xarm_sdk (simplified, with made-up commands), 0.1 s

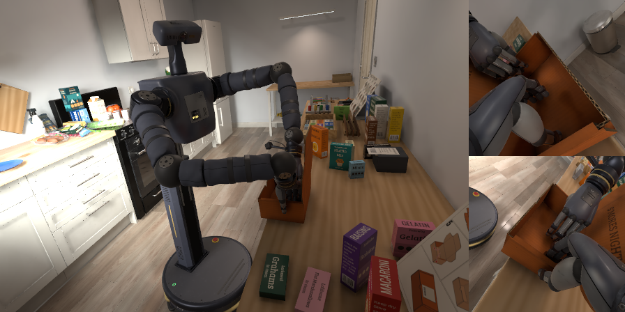R 565 -164 908, 2 -6 -100, -22 97 -6, 4, tips 16 37 123, 21 56 124, 4 56 122, -12 56 120, -28 58 109. L 530 -23 877, 10 1 -100, -15 99 -1, 68, tips 14 -5 124, 20 -88 125, 4 -89 125, -12 -90 122, -28 -92 108. Base. Camera 842 -834 1401, -52 77 -38, 85 52 -10
right.set_servo_cartesian([564.8, -164.4, 907.8, -176.4, 0.2, -167.2])
right.set_gripper_position(35)
right.move_thumb(16.3, 37.3, 123.1)
right.move_index(21.0, 56.3, 123.8)
right.move_middle(4.1, 56.1, 122.4)
right.move_ring(-12.3, 55.8, 120.0)
right.move_little(-27.6, 58.0, 109.2)
left.set_servo_cartesian([529.9, -22.8, 877.3, -179.5, 5.7, -171.3])
left.set_gripper_position(606)
left.move_thumb(14.4, -5.1, 124.3)
left.move_index(20.3, -88.1, 125.2)
left.move_middle(3.9, -89.0, 125.3)
left.move_ring(-12.3, -90.0, 121.7)
left.move_little(-27.5, -91.8, 108.3)
base.move(0.0, 0.0, 0.0)

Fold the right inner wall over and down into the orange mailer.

right.set_servo_cartesian([568.8, -163.2, 901.6, -183.1, 0.0, -167.2])
right.set_gripper_position(0)
right.move_thumb(15.3, 58.5, 114.0)
right.move_index(20.0, 48.3, 120.8)
right.move_middle(4.6, 50.9, 120.1)
right.move_ring(-12.1, 53.4, 119.1)
right.move_little(-27.6, 57.0, 109.2)
left.set_servo_cartesian([529.9, -21.5, 867.2, -179.3, 5.2, -171.5])
left.set_gripper_position(607)
left.move_thumb(15.6, -5.3, 124.6)
left.move_index(21.1, -89.0, 126.1)
left.move_middle(3.9, -88.7, 125.4)
left.move_ring(-12.3, -90.2, 121.7)
left.move_little(-27.5, -91.4, 108.0)
